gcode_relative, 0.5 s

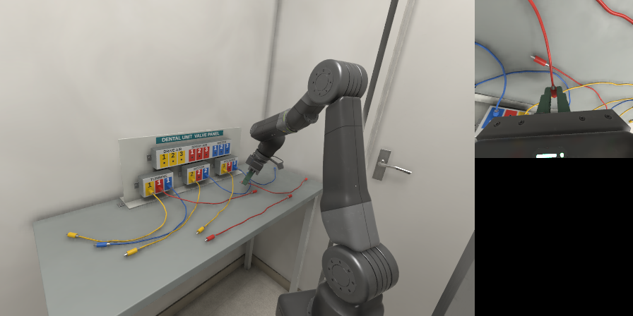R 571 135 911, 17 39 -91, -91 41 1, 11. Base. Camera -253 387 1298, 92 -23 -31, -22 -97 8

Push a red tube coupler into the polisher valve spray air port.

G91 G1 X74.0 Y7.5 Z9.1 A0.0 B-0.2 C-19.7 S0.3
